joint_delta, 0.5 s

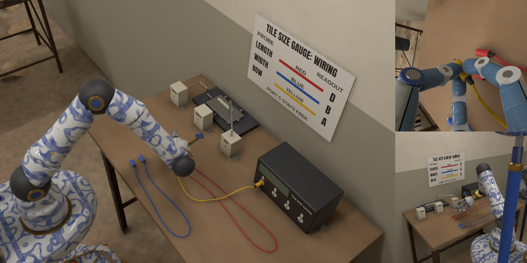R joints 7 39 -28 109 -101 -78 -145, 541 -27 84, 38 75 -55, -25 -49 -84, 7, tips 0 -9 144, 12 4 146, -13 5 146. Torso joints 497. Base. Camera 25 -820 1166, 42 53 -73, 80 -61 1

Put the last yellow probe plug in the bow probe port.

R495448491607654613512493t500502499i490499495m511498495 B500500500
